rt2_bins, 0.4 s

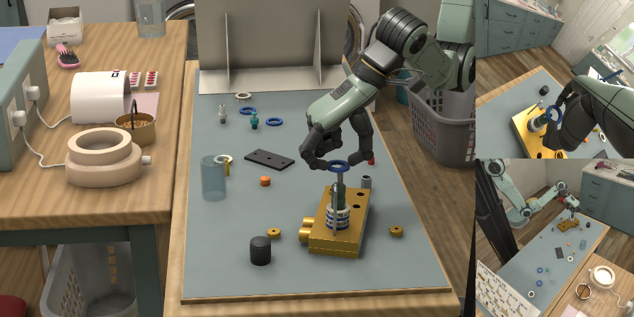R 523 289 164, -3 0 -100, 99 -10 -3, 22, tips 22 28 129, 23 83 130, 8 54 76, -13 51 68. Base. Camera 1059 1447 808, -26 -86 -44, -95 31 -3

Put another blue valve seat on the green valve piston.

0 127 130 127 128 128 128 241 128 128 128 128 128 128 128 128 128 128 128 128 128 128 128
